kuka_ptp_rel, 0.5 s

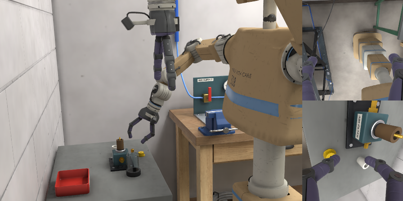R joints 63 87 -95 113 -34 -28 102, 363 -507 959, 48 -10 -87, 88 4 48, 44, tips 0 -31 146, 0 30 146. L joints 153 10 -140 80 -76 64 -131, 393 246 1334, 0 0 -100, 0 -100 0, 126, tips 0 75 146, 0 -74 147. Torso joints 635. Base. Camera 560 1031 1457, -17 -96 -21, -98 18 -4

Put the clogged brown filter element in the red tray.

R: PTP_REL {A1 -9.85, A2 0.13, A3 -3.43, A4 9.33, A5 32.45, A6 -15.21, A7 36.43}
R: GRIP(44.7)
L: PTP_REL {A1 -0.04, A2 -0.06, A3 -0.03, A4 -0.08, A5 0.01, A6 0.03, A7 -0.02}
